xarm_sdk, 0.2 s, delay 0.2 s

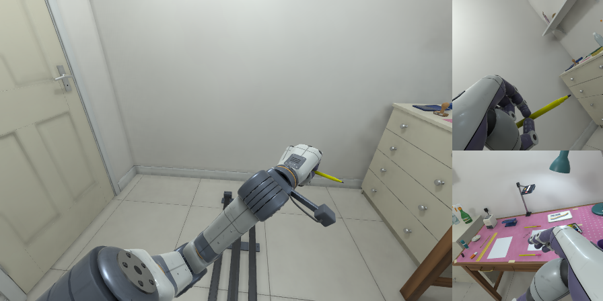R 407 -423 399, 68 45 -58, 58 -81 6, 96, tips 15 -12 123, 21 106 124, 4 106 125, -13 107 122, -28 104 102. L 556 239 151, 76 8 -65, -64 -6 -76, 0, tips 18 -36 107, 19 -53 109, 6 -46 63, -10 -43 56, -22 -41 51. Base. Head 49 29. Camera 109 68 441, 57 66 -48, 76 -65 0
right.set_servo_cartesian([407.0, -423.2, 399.1, 174.1, -54.1, 40.5])
right.set_gripper_position(850)
right.move_thumb(14.9, -12.0, 123.1)
right.move_index(21.1, 105.6, 124.2)
right.move_middle(3.9, 106.3, 125.3)
right.move_ring(-12.6, 106.7, 121.6)
right.move_little(-28.2, 104.4, 102.2)
left.set_servo_cartesian([556.3, 238.8, 151.4, -130.2, 0.2, -84.4])
left.set_gripper_position(0)
left.move_thumb(18.0, -36.1, 106.6)
left.move_index(18.8, -52.9, 108.7)
left.move_middle(6.4, -45.5, 62.8)
left.move_ring(-10.1, -43.2, 55.8)
left.move_little(-21.7, -41.5, 50.6)
base.move(0.0, 0.0, 0.0)
head.move(49.2, 28.7)

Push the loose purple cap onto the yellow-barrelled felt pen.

right.set_servo_cartesian([406.8, -422.8, 399.4, 174.0, -54.1, 40.5])
left.set_servo_cartesian([556.4, 239.1, 151.3, -130.2, 0.3, -84.3])
left.move_thumb(20.9, -58.0, 91.6)
left.move_index(25.2, -30.9, 88.7)
left.move_middle(6.3, -45.0, 63.2)
left.move_ring(-10.2, -43.5, 55.6)
left.move_little(-22.0, -41.5, 51.4)
base.move(0.5, 0.5, 8.0)
